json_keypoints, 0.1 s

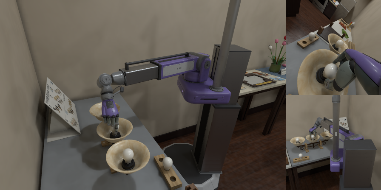R 570 453 193, 0 0 -100, -35 94 0, 32, tips 15 13 122, 16 82 123, 7 37 87, -8 31 78, -18 32 70. Base. Camera 447 1177 726, -2 -90 -44, -100 2 1
{"arm": {"points": [569.3, 452.8, 313.3, 578.8, 428.8, 193.3, 560.7, 477.0, 193.3], "thumb": [14.8, 13.0, 122.1], "index": [15.6, 82.5, 123.1], "middle": [6.6, 36.6, 86.8], "ring": [-8.5, 31.4, 78.0], "little": [-18.1, 32.0, 70.1]}, "base": [0.0, 0.0, 0.000]}

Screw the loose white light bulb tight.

{"arm": {"points": [569.4, 452.9, 313.0, 578.2, 429.6, 193.1, 561.2, 476.1, 193.0], "thumb": [14.8, 16.0, 122.1], "index": [14.6, 81.5, 123.1], "middle": [6.6, 36.4, 86.1], "ring": [-8.4, 31.1, 77.4], "little": [-17.8, 32.2, 70.5]}, "base": [0.0, -0.1, 0.000]}
